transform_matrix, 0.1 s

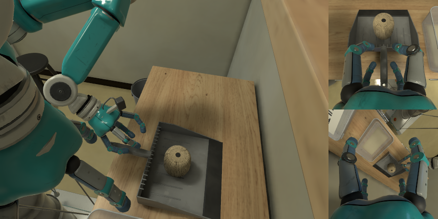R 412 -72 335, 0 0 -100, 0 100 0, 126, tips 0 -73 123, 72 0 123, 0 72 123, -72 0 123. L 405 152 103, 73 -1 -68, 48 -71 52, 55, tips 0 35 123, 34 0 123, 0 -34 123, -34 0 123. Camera 539 -137 575, -12 66 -75, 98 21 3
right matrix: -1.000 -0.001 -0.002 0.412 -0.001 1.000 0.001 -0.072 0.002 0.001 -1.000 0.335; gripper: 0.126; thumb: 0.000 -0.073 0.123; index: 0.072 0.000 0.123; middle: 0.000 0.072 0.123; ring: -0.072 0.000 0.123
left matrix: 0.487 0.480 0.730 0.405 0.708 -0.707 -0.008 0.152 0.512 0.520 -0.684 0.103; gripper: 0.055; thumb: 0.000 0.035 0.123; index: 0.034 0.000 0.123; middle: 0.000 -0.034 0.123; ring: -0.034 0.000 0.123

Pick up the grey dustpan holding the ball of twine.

right matrix: -1.000 -0.001 -0.001 0.413 -0.001 1.000 0.000 -0.071 0.001 0.000 -1.000 0.334
left matrix: 0.492 0.479 0.727 0.406 0.703 -0.711 -0.007 0.153 0.513 0.515 -0.686 0.103
